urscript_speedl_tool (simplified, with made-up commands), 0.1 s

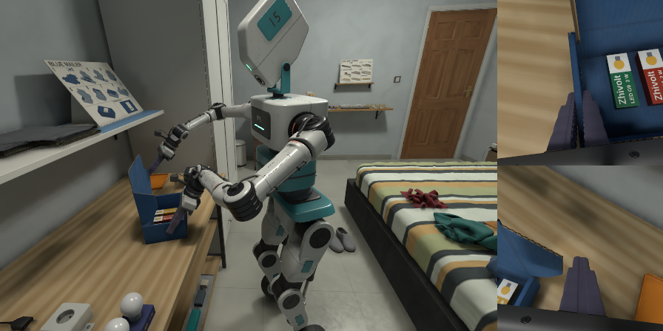R -505 456 1059, -64 71 -30, -43 0 90, 0. L -322 564 770, -56 82 -13, -23 0 97, 9. Base. Camera 616, -1 37 93, 100 3 0

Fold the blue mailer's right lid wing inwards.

right: speedl(in_tool([-0.027, -0.081, -0.021, 0.00, 0.00, 0.00]), a=5)
right: rq_move(255)
left: speedl(in_tool([0.000, 0.000, 0.000, 0.00, 0.00, 0.00]), a=5)
left: rq_move(255)
set_base([0.000, 0.000, 0.00])
